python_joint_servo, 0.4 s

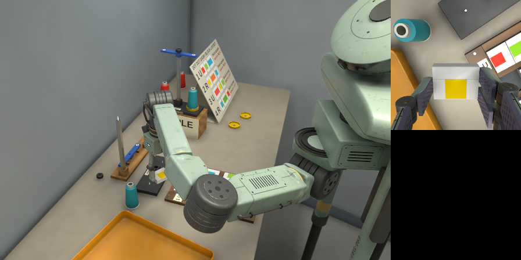R joints -43 101 77 112 75 98 -24, 655 -107 148, 1 1 -100, -74 -68 -1, 54. Torso joints 619. Base. Camera 526 753 859, 2 -84 -54, -100 -5 3
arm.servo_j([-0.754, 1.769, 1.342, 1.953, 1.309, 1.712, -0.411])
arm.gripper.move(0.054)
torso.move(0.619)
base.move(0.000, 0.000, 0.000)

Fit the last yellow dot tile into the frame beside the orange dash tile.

arm.servo_j([-0.744, 1.667, 1.342, 2.226, 1.350, 1.696, -0.066])
arm.gripper.move(0.045)
